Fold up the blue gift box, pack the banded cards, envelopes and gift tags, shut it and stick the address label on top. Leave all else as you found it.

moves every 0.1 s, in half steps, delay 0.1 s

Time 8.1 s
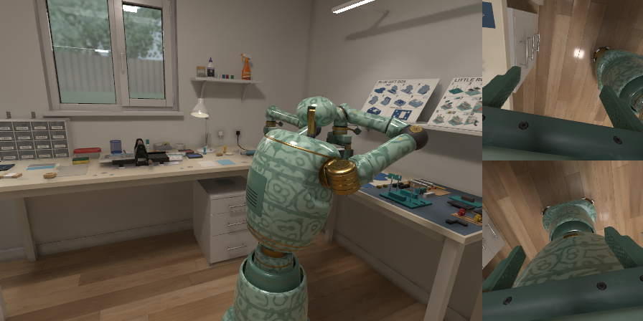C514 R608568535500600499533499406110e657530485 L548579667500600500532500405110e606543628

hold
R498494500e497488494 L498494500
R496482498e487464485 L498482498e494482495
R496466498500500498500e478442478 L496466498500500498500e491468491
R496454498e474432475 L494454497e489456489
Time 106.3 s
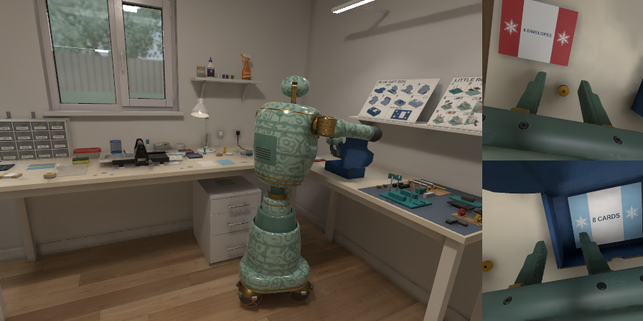C514 R662592685522597509539500408046e688544618 L640592735527596511540499408046e561540763

R456496604502498500500e452506596 L451496610502498498500
R458496604e445504591 L449496610502496498500
R458496600502498500500e439504584 L450496604
R466496583 L461494585
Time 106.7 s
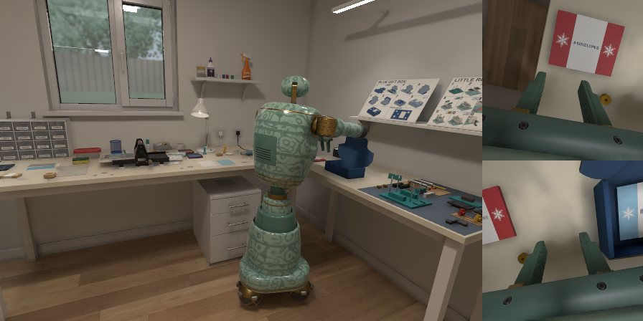C514 R653592707522597509541499409046e677545640 L630592759528595512541500409046e543541767

R476498560502498500500 L472496560500498500500
R489500531 L485498531
hold
hold
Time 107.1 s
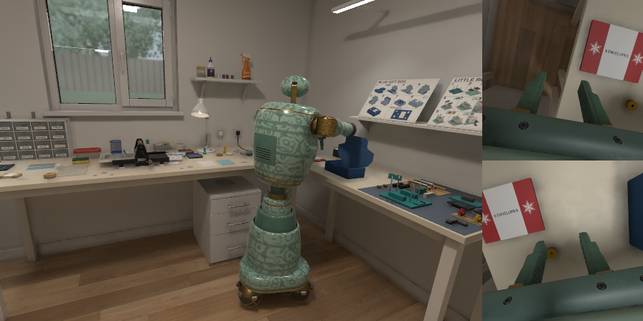C514 R647591721522597509542499409046e667545651 L623591773528595512542499409046e535541767

hold
hold
hold
R516518506 L518516506
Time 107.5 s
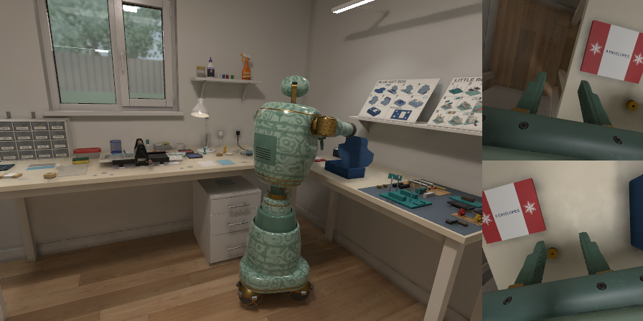C514 R647591721522597510542500409046e667545651 L623591773528595513542500409046e535541767

R533538513 L535536513
R550556521 L552556519
R556566524 L560568524
R552576521 L554578521502502498500
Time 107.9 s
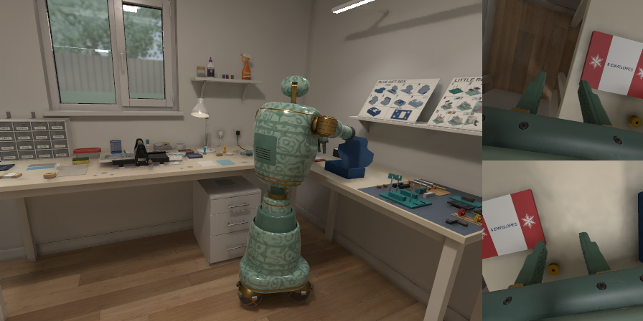C514 R655600724522597510542500409046e667550650 L632600776527595512542500409046e542545766

R540580518 L545580514
R521570512 L527570507
R505554507 L510554499
R495528508 L503528492
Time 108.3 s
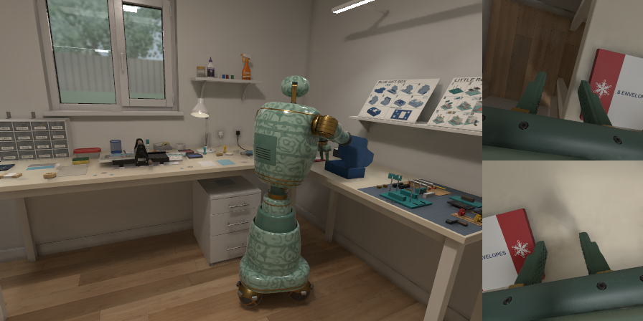C514 R663616728522597510542500409046e663559651 L640616779528595513542500409046e552553763

R491508511 L504508484500500500500
R490498515 L508498483
R495496514 L508496485
R495476510 L505478488
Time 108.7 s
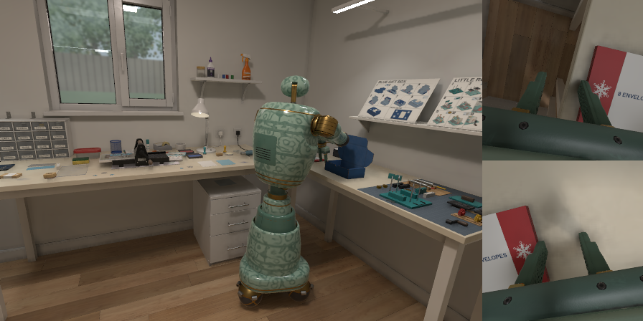C514 R661619730522597510542500409045e659561653 L641618777528595513542500409045e554555762

R493454505 L503456486
R488434499 L500436480
R485424488 L497424470
R480420476 L492424457
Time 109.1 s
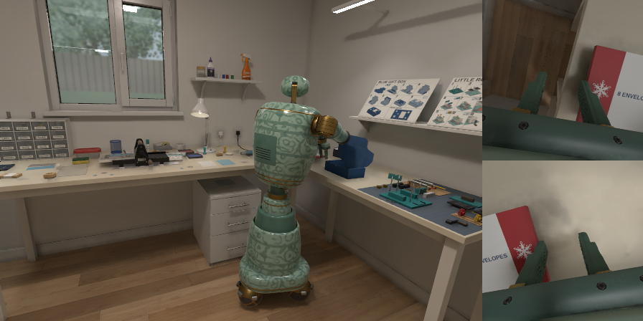C514 R661609729523597509541499409044e661557653 L640609776527595514542502409044e553552764

R475428465 L489430447
R477442468 L489444449
R480458478 L494460459
R487476491 L499478472
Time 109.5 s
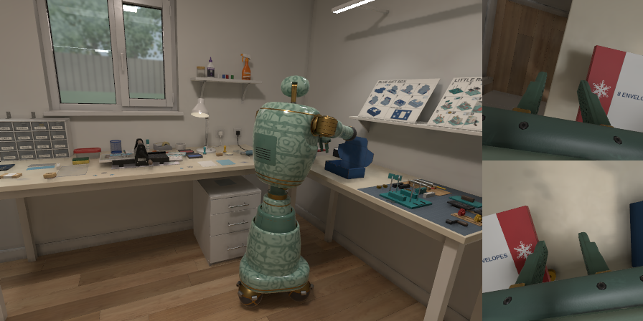C514 R658596722523597509542499409044e668551649 L637596768527595515542502409044e549545765

R490490501
hold
hold
R494496481504500502500 L508498463
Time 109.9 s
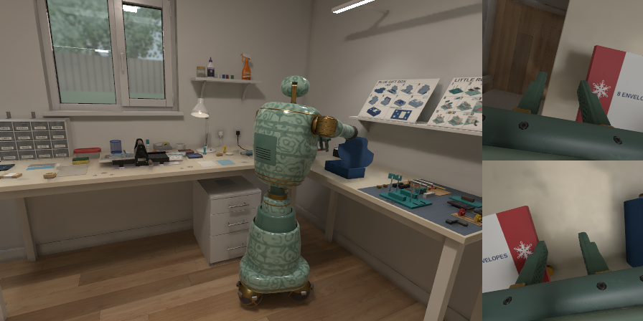C514 R657594721523597509541498409044e669549648 L636594767527595515542502409044e549544766

R499494454504502504500 L514498435494504499500
R503494426 L519496407
R505494410501502506500 L523496392494506501500
R503496404501502506500 L521498386494506501500
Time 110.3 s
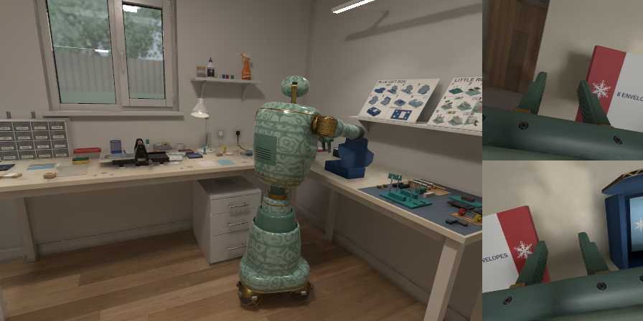C514 R659594709522597508540499408044e676548641 L639594755526595514542502409044e552543765

R503496404501504506500e544498420 L521498386494506501500
R503496404499504506500e538500417 L521498386494506501500
R507496404499502506500e533498413 L524496384494506501500
R515496405501502506500e525502406 L530498384494506501500
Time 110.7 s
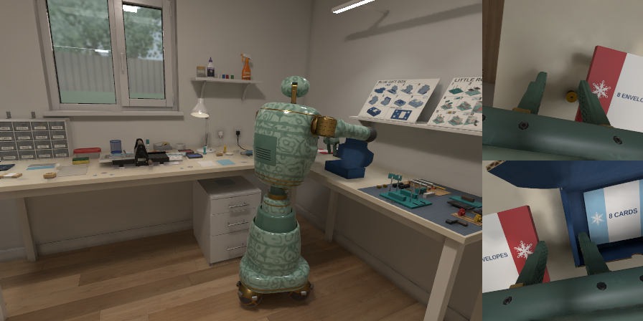C514 R661594687520598507538499407043e685547623 L643594735524596513539503408044e563542762

R523500408 L535500387
R531500411502500504500 L541502390
R535500413 L545502392494502499500
R537502413502500504500 L545502392
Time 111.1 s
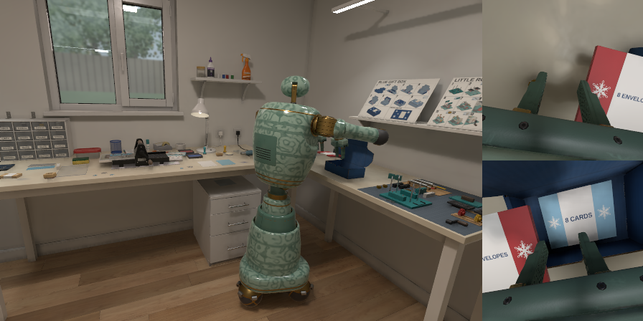C514 R668594666519598506537499407043e690547602 L650594714523597512538503408044e579540755

R537502411 L545500392
R537502413 L545502392492502499500
R536502417e472502393 L544502396
R529500433502498504500 L535502411
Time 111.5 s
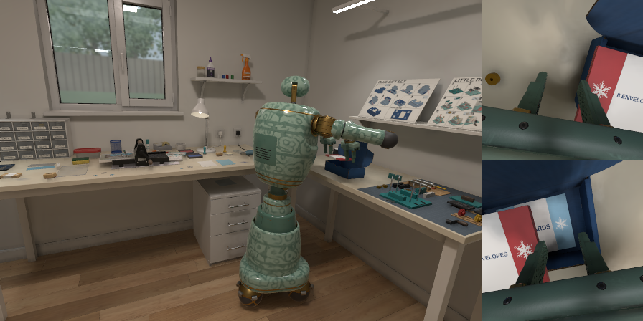C514 R677595647518598506537499407043e688547577 L659595695522597511538502408044e594538742

R519502452502498502500 L527502432
R510518481502500500500 L518518462496502496500
R506540503504500498500 L512540483497502494500
R503560514505498494500 L509560493497502492500
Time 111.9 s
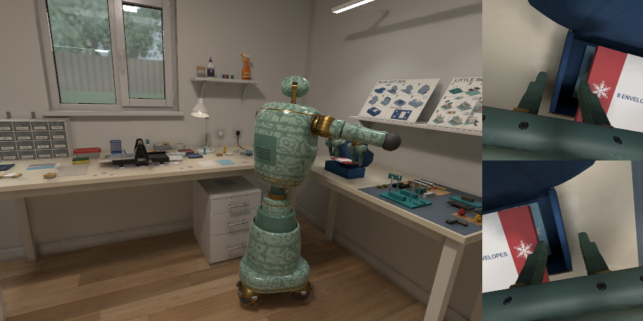C514 R682598638518598506537499407044e684547563 L664598685522597512538502407044e602540732

R503570514507498493500 L509570495499502490500
R499562512507498495500 L507562491499502490500
R495546508 L503546490
R496522500 L498524498
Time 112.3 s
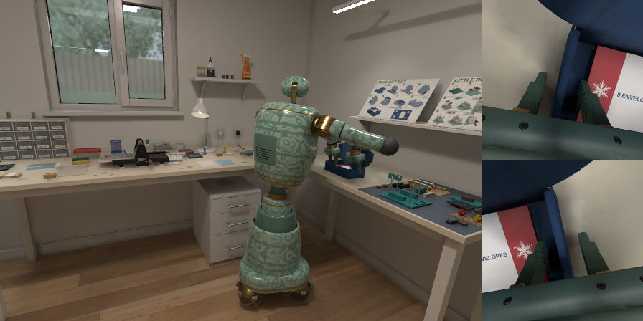C514 R684612639523597507537498407044e682553563 L666612686527595513537502407044e601549731

R499500492504500500500 L493502505
R497474492502500502500 L492468503496500500500
R495452493500500504500 L488438503498498504503
R494428499499500506500 L479412508499496506500
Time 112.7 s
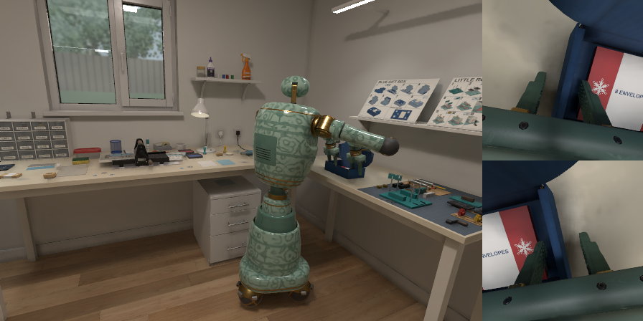C514 R684610637522597508537500407046e681553561 L665609687528596511537500407046e600550733

R489416507499500506492 L468400521500492504512
R483420530502498496500 L449418551507484495500
R474432556505498486489 L432444580513474487512
R471446573508498479500 L423460593516470483500
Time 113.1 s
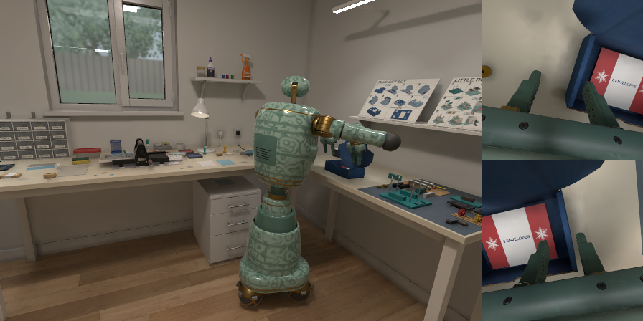C514 R681594641522597510538501407029e684547564 L656592694528595516545502411071e596535740

R470456581511498473491 L422462597516470481511e428456559
R470460583513496471500 L422464597518470482500e422462557
R468458583513496471492 L420464597518468482511
R468458583513496473500 L420462597518468482500
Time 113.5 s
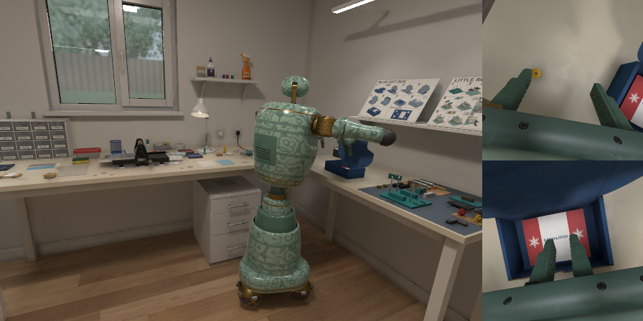C514 R675585658540590518540500408012e690545585 L640584714535587534564504423093e581526753

R468458583513496473495 L418462596518468482511
R468458583513496471500e489434615 L418462596518468482500
R470460581513496473495e477414606 L421464593516470483506
R475466566512498479500e474426582 L434470576514476485500
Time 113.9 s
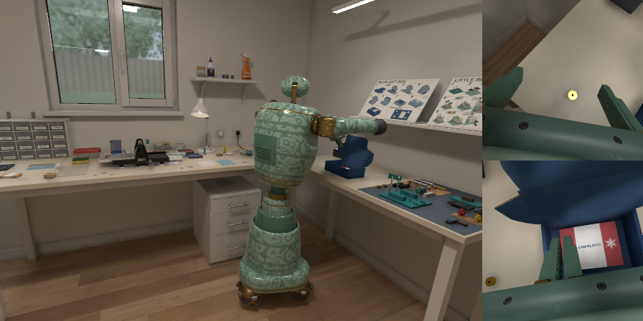C514 R668576676557578526542500409000e690534610 L623576735538577552580502440110e561518761

R481474546508498485500e476450558 L453478554511482489500
R490488521505498492500e487476529 L475488528507488495500
R497496506
R500498498500500500500
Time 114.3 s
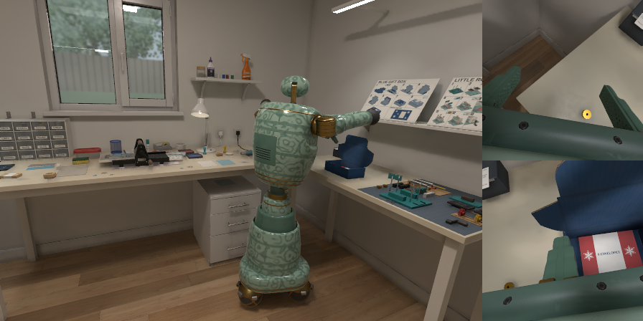C514 R665572685564571530543500410000e685522623 L615572744536571560586499449110e548516764

L500500500
R498500500
hold
hold
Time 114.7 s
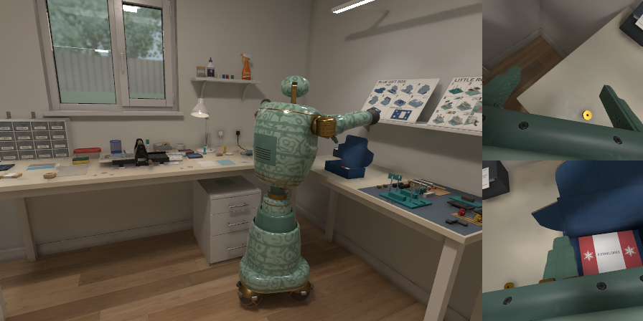C514 R665572685564571530543500410000e685522623 L615572744536571561586500449110e548516764

B499499501
B494496504
B488491509
B481487514
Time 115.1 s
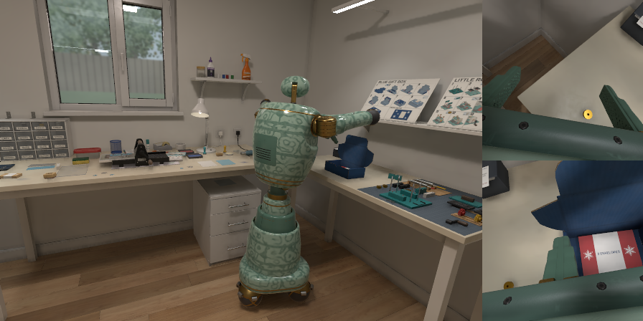C514 R664572684564571531544500410000e685522623 L614572744535571561587500450110e547516763

B475482518
B470478522
B465474526
B460471529
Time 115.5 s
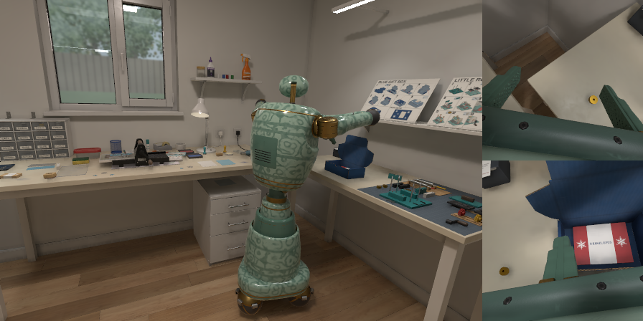C514 R657572676562571534549500413000e682522617 L603572733532571563589500455110e537516750

B457468531
B455466534
B453464535
B451464536
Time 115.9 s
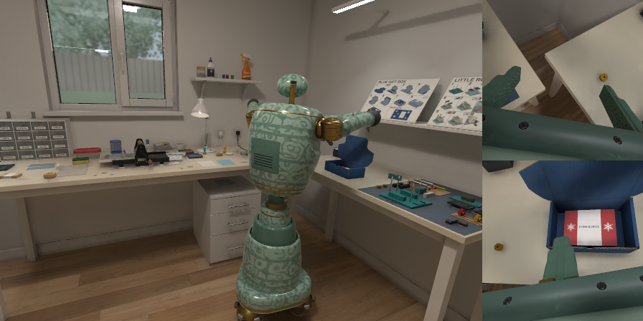C514 R647572662558571540557500418000e678522607 L588572713526571566593500464110e521516726

B451464536
B451464536
B453464535
B455466533
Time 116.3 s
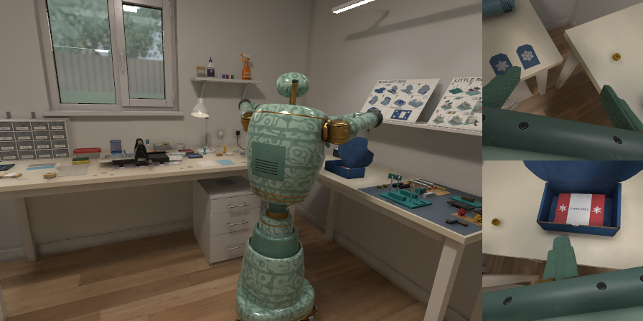C514 R637572646554571546565500424000e674522594 L573572690519571568597500474110e506516695

B458469531
B462472528
B467476525
B472480521
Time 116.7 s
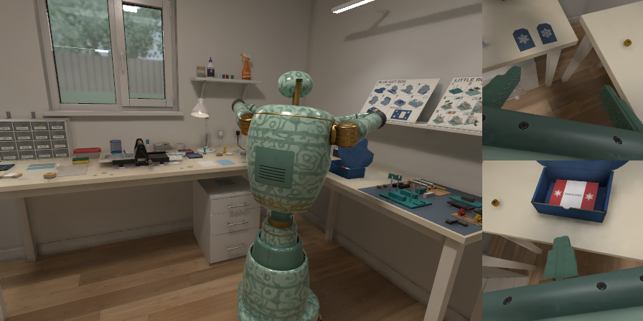C514 R631572631549571551572500431000e672522582 L563572670512571570598500483110e495516668

L500500502 B477484516
B483488512
B490493507
B496497503
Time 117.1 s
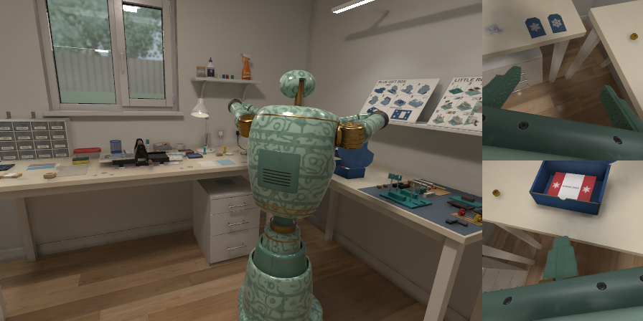C514 R628572624547571553575500434000e671522576 L558572659509571570599500487110e490516652

B499502504
B499508510
B497513518
B496518525
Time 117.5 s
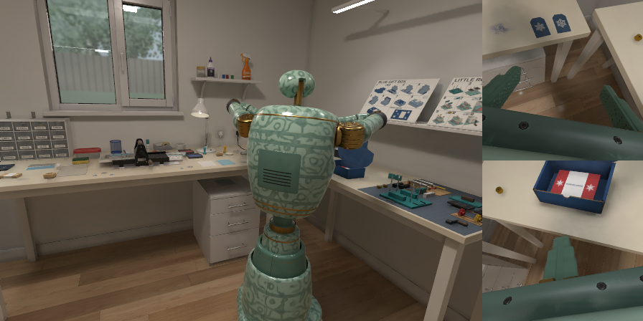C514 R625572626545571554576500436000e669522577 L554572660507571570599500489110e487516650

B494522532
B493526538
B492531544
B491535550
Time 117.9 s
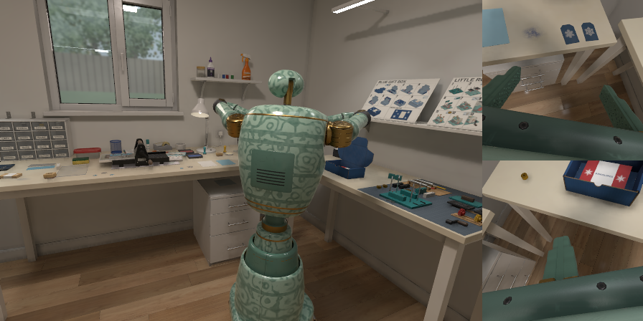C514 R605572634540571558583500444000e656522590 L531572661500571571600500500110e467516645

B489539555
B488542560
B487545565
B486547569
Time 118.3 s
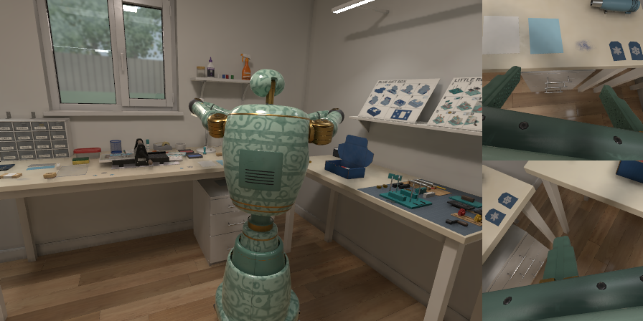C514 R569572645529571564591500458000e628522608 L492572658489571570599500516110e433516633

B485550571
B484552574
B484553576
B484553577
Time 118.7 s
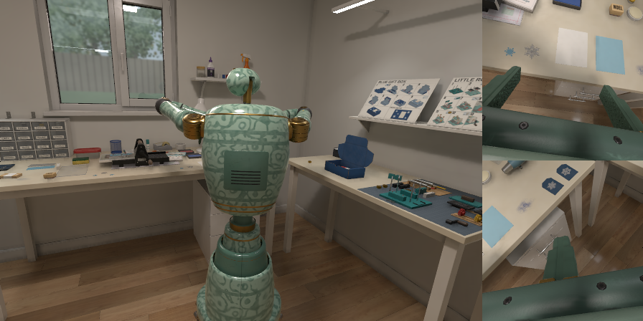C514 R522572649515571569598500479000e589522626 L444572645474571566593500537110e393516608

B484553577
B484554577
B484553577
B484552575
